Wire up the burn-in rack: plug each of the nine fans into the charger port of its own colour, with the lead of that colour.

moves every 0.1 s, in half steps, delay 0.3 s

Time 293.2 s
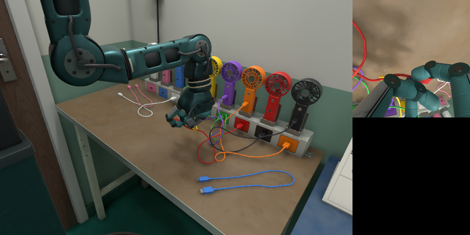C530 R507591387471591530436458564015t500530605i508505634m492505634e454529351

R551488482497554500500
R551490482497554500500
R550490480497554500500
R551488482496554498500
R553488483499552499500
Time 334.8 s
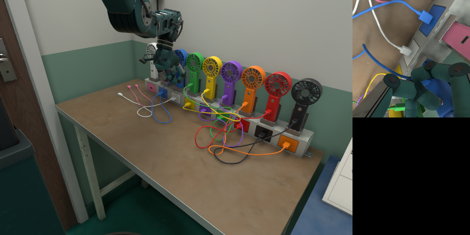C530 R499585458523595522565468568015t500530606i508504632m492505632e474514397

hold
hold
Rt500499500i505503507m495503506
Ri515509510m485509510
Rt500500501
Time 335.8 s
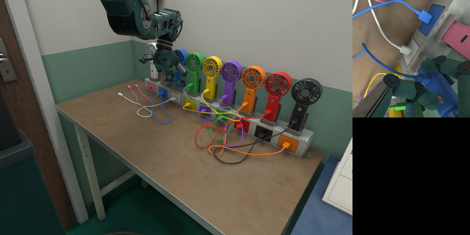C530 R499584458524594523566467568039t500529605i523513643m476514643e473515395

Ri496498503m504498503
Ri499500504m501500504
Ri502501504m498501504
Ri503502504m497502504
R500496500t500490512i515509501m485509501
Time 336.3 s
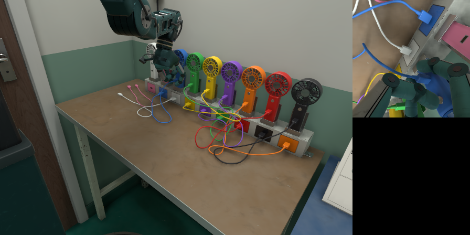C530 R498584458524594523566467568027t500529606i516509648m484509648e473515395

R497482497t500463527i513508490m487508490
R494468494501500499500t500456528i508504484m492504484
R488464490509500492500m499501487
R479466484519498482500i495497493m505497493
R457464475526492475500i492495498m508495498
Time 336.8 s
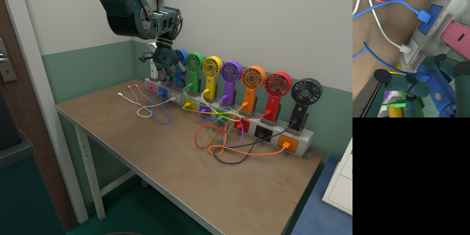C530 R498582457524594523566467568031t500509625i527516647m473516647e473516395

R437458474529484472500i489494499m511494499
R421462492523470481500i492496500m507496500
R412474517514458489500t500505497i497498497m503498497
R411486540507450496500t500501500i499499500m501499500
R414490551503446500500t500499499i498499499m502499499
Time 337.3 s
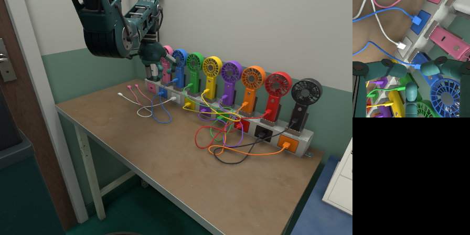C530 R488572453536583543552444564023t500484636i519511636m481511636e463525378

R418492556499444501500t500503497i490494495m510494495
R417492554496444501500t500498501i499500501m501500501
R417490554494444503500t500500501i499500500m501500500
R417490554493444501500t500497503i503501504m497502504
R419490554490446501500
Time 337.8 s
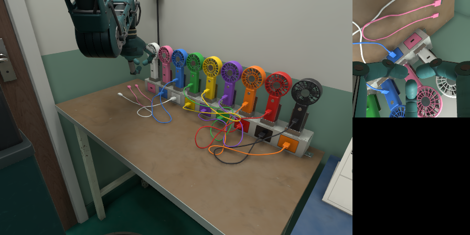C530 R465568464514580558517440578011t500487634i512507633m488507633e458525378

R424492553486450500500m500500501
R437492544487458498500
R452494531490470498500
R470496518493480498500
R481496512496486498500
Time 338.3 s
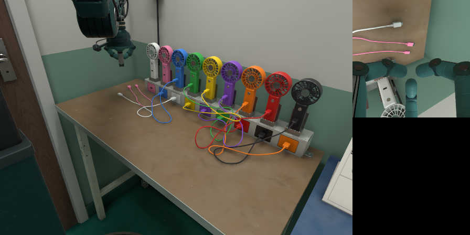C530 R442566479486586550476449582016t500484637i514508637m486508637e452515399

R491498505
R497498503
hold
hold
B505500500
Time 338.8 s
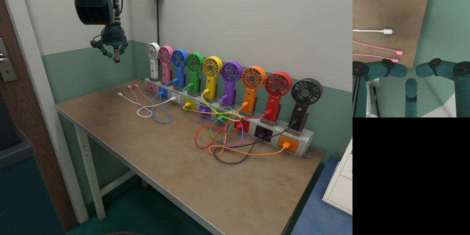C530 R437565482482588545466452581016t500484637i514508637m486508636e449510405

B517500500
B532500500
B540500500
B539500500
B526500500
hold
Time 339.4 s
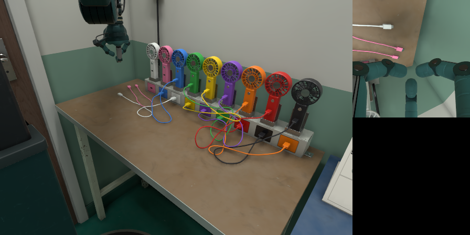C530 R440564485482587545466451581016t500484637i514508637m486508636e454510409

hold
hold
hold
hold
hold
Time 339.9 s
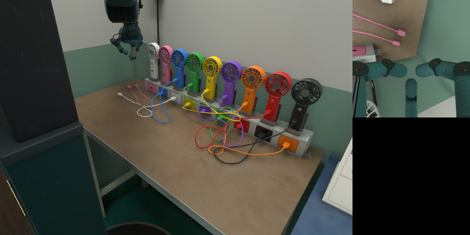C530 R449565495481588545466452581016t500484637i514508637m486508636e461510418

hold
hold
hold
hold
hold
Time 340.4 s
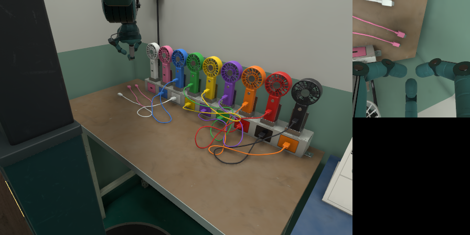C530 R449565495481588544466452581016t500484637i514508637m486508636e461510418

R504508504e500506500
R503522503e500520500
R500534500e500536500
R497546497e500544500
R499554499e500546500
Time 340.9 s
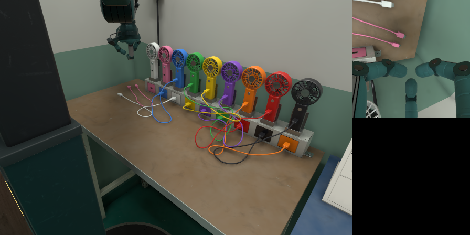C530 R448565495482588545466452581016t500484637i514508637m486508636e461511418

R500554500e500546500
R503548500e500546500
R501544501e500544500
R500542500e500544500
R499544499e500544500
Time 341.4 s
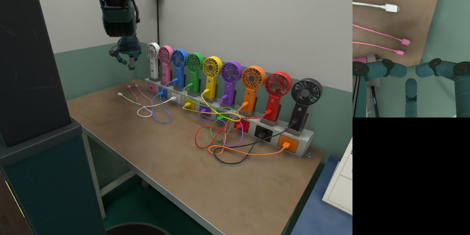C530 R448578494482588545466452581016t500484637i514508637m486508636e461521418

R499542499e500544500
R500544500e500544500
R500538500e500544500
R500526500e500540500
R500512500
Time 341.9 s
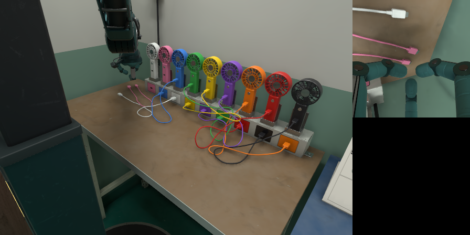C530 R448589494482588545466452581016t500484637i514508637m486508636e461533417

R500502500
hold
hold
hold
Rt500503507
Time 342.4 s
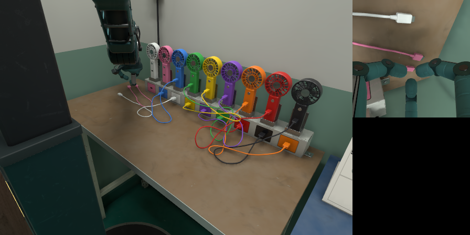C530 R448595495482588545466452581016t500484637i514508637m486508636e461540418

Rt500510507
Rt500516498
Rt500524484
Rt500523482
Rt500521481
Rt500518481
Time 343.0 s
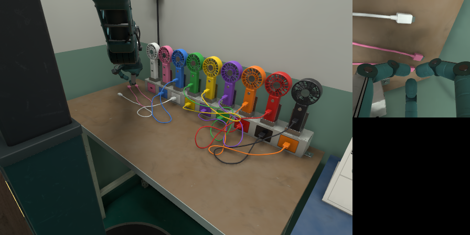C530 R448595495482588545466452581010t500493642i514508637m486508636e461540418

Rt500515481
hold
Rt500505494
hold
hold
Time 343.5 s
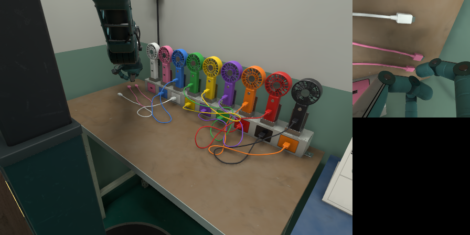C530 R448595495482588545466452581022t500525613i514508637m486508636e461540418

R498506504
R497514508
R494524514t500500498
R494530520500498500500
R494538520t500499498
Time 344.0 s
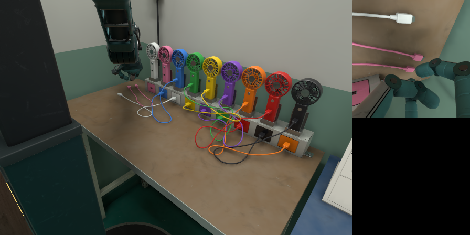C530 R448596495482588545466452581025t500530607i514508637m486508636e461540418

R494540520
R494536514
R497526508t500500501
R500522503
R500520500t500501502
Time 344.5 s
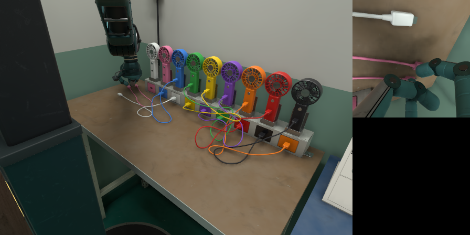C530 R447605500481588544466452581025t500529604i514508637m486508636e460535423

R500514503
R498508504
R498502507t500500498
R497502506497500500500t500499498
hold
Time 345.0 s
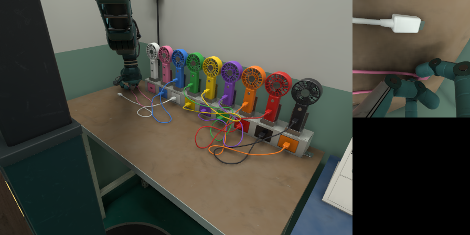C530 R446610501481587545466452580025t500530607i514508637m486508636e459531427

hold
hold
R500500500t500500501
R500498500
Rt500501502
hold
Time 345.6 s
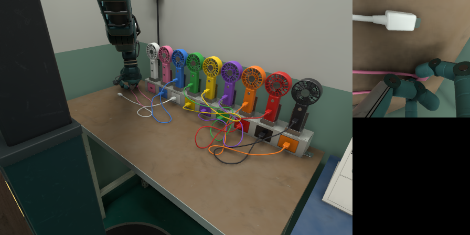C530 R446610502481588544466453581024t500529605i514508636m486508636e459529429

hold
Rt500500499i492495502m508495502
Rt500499498i487492489m513493490
Ri486492488m513492488
Ri487492487m513492487
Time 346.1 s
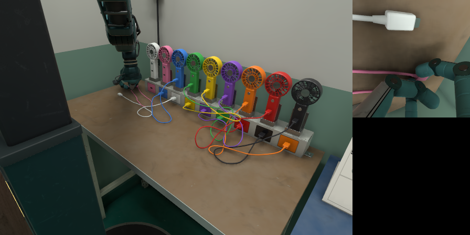C530 R446610502481588543466453581025t500530607i514508637m486508636e459529429

Ri487493487m513493487
Rt500500501m512493487
hold
Rt500501502
hold
